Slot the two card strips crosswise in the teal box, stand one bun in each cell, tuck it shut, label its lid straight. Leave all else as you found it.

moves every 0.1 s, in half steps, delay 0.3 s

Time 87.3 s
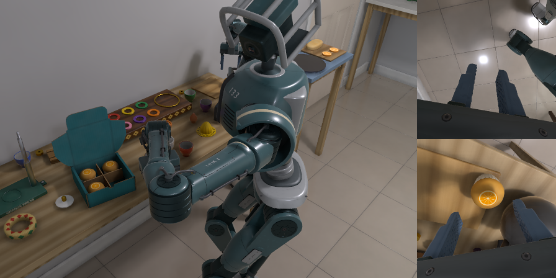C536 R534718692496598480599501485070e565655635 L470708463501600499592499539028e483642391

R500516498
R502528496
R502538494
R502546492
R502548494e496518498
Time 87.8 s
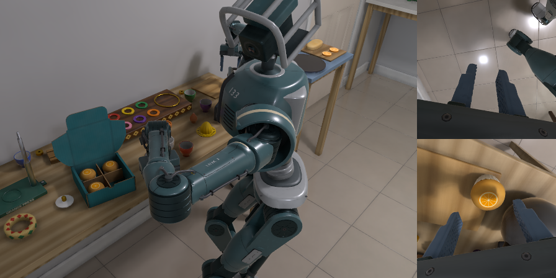C536 R534722692496598480599501485070e564655635 L470708463501600499592499539028e483642391

R500540496
R500530496500500500497
R500518498
R500510500500500500497
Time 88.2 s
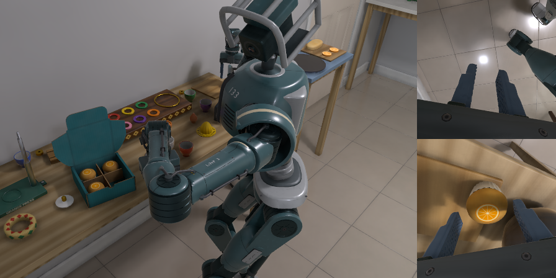C536 R534732690496598479599501485070e564658635 L470708463501600499592499539028e483642391

R500504500
R500500500500500500497
hold
R500500500500500500497
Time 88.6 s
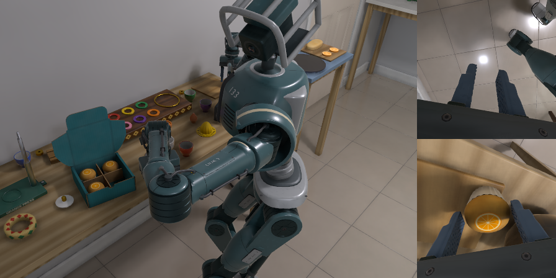C536 R534734690496598479599500485064e563659635 L470708463501600499592499539028e483642391

hold
hold
hold
R500500500500500500497
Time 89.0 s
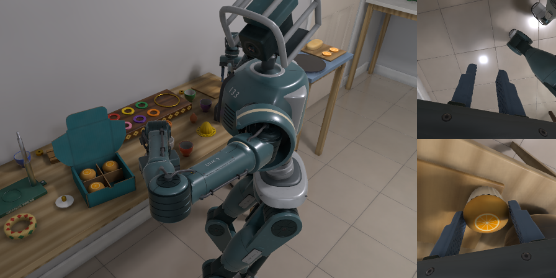C536 R534734690497598479599500485058e563659635 L470708463501600499592499539028e483642391

R500500500500500500496
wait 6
R500496500
R498488500
R492472500
R484458499500498500500
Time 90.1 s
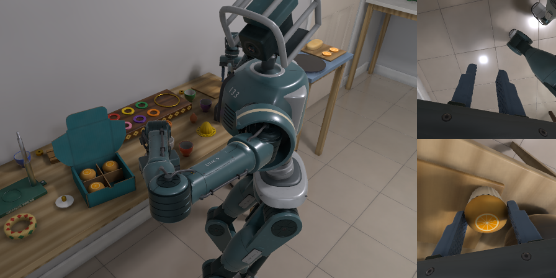C536 R534734690497598479599500485055e563658635 L470708463501600499592499539028e483642391

R466444489500494500500
R447438476500490500500
R432440454500484500500
R424446434500480500500e510496498
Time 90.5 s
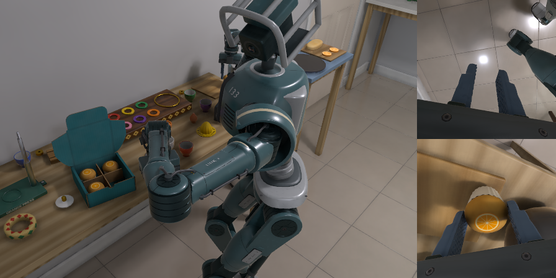C536 R531727690497598479599501486055e564656635 L470708463501600499592499539028e483642391

R421452419500476500500e504502500
R423458408500476500500e500504500
R429462400500476500500
R433466396498476500500
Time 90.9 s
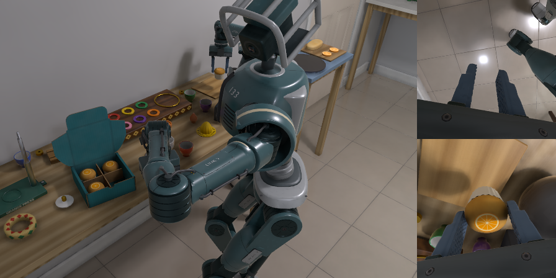C536 R516715679499598480600501499055e566654635 L470708463501600499592499539028e483642391

R438470392498476500500
R440472388498476500500
R446474386498476500500e472494507
R448476384498474500500e466498507
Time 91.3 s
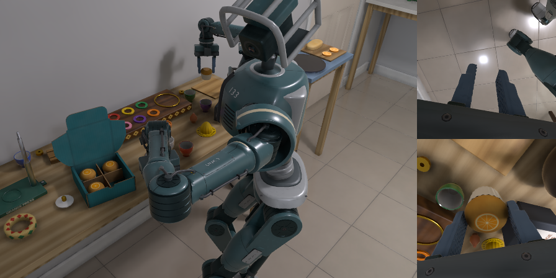C536 R500707658503598480599500517055e564653635 L470708463501600499592499539028e483642391

R450478382498474500500
R454480381498476500500
R456484379498476500500
R458484379498476500500
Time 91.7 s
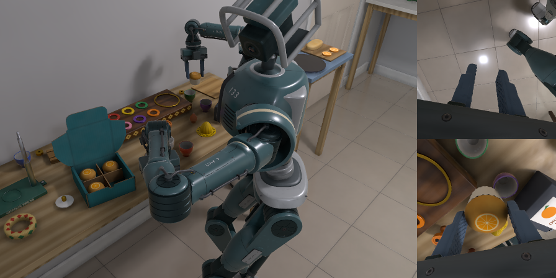C536 R488701634507598481594500535055e556652637 L470708463501600499592499539028e483642391

R460486377500476500500
R460488377500476500500
R460490377498476500500
R460492377498476500500e393464475
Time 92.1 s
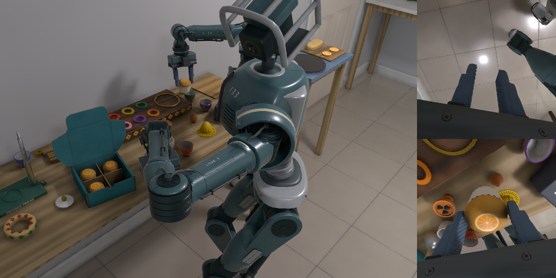C536 R478697609510598483586500551055e541646639 L470708463501600499592499539028e483642391

R462492375498476500500
R460494375498476502500
R460498377498476500500
R458502377498476500500
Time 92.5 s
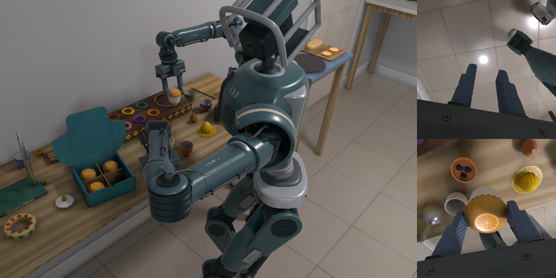C536 R468695583513598485575500566055e518639634 L470708463501600499592499539028e483642391

R456506377498476500500e393482415
R452508377498476502500e401486405
R450514382498476502500e409494395
R446520384498476500500
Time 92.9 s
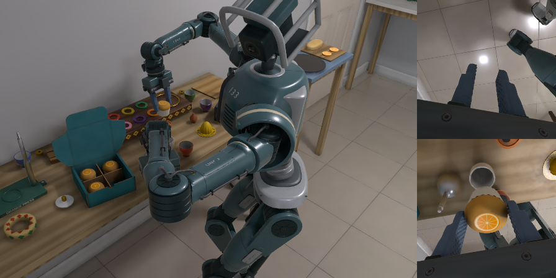C536 R459695556516598488562500578055e493635619 L470708463501600499592500539028e483642391

R442528388498476500500
R438536392498476502500
R433544398500476502500
R429550408500476500500
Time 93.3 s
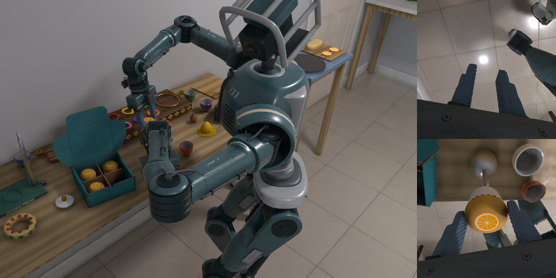C536 R448698532518598490547500588055e475636597 L470708463501600499592500539028e483642391

R431554422498478500500
R440550438498482502500
R455538459498486502500
R469524477500492502500
